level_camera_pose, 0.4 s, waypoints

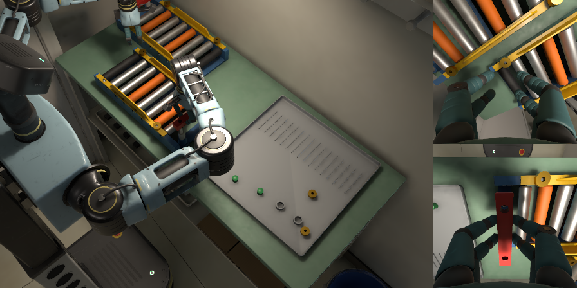R -84 1134 813, 0 100 -1, -71 0 71, 17, tips 19 -17 130, 19 16 131, -19 17 130, -19 -17 130. L -287 1110 1138, 0 100 0, 21 0 -98, 34, tips 19 25 131, 19 -25 131, -19 -24 131, -19 24 131. Base. Camera 1264, 0 85 53, 100 0 0
R479783453500600499429500571017t500500500i500500500m500500500r500500500 L428777535500600500521500402034t500500500i500500500m500500500r500500500 B500500500

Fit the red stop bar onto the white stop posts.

R479787453500600500429500570002t500528485i500459470m500460472r500540472
